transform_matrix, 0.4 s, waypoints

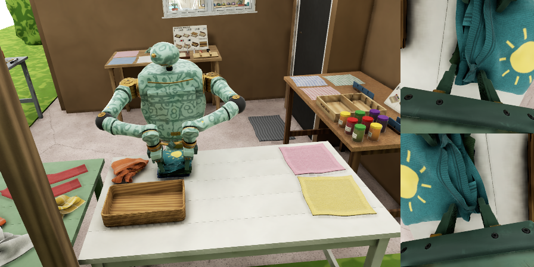R 523 -62 862, -10 17 -98, 99 0 -10, 42. L 522 58 863, -10 -16 -98, -100 0 10, 42. Base. Camera 1803 89 1736, -88 3 -48, 6 100 -5
right matrix: 0.018 0.995 -0.098 0.523 0.986 -0.001 0.167 -0.062 0.166 -0.100 -0.981 0.862; gripper: 0.042
left matrix: 0.011 -0.995 -0.096 0.522 -0.987 0.004 -0.158 0.058 0.158 0.096 -0.983 0.863; gripper: 0.042
base: 0.000 0.000 0.000

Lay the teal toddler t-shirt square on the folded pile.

right matrix: 0.017 0.995 -0.098 0.529 0.986 -0.001 0.167 -0.063 0.166 -0.100 -0.981 0.862
left matrix: 0.011 -0.995 -0.095 0.528 -0.987 0.004 -0.158 0.059 0.158 0.095 -0.983 0.863
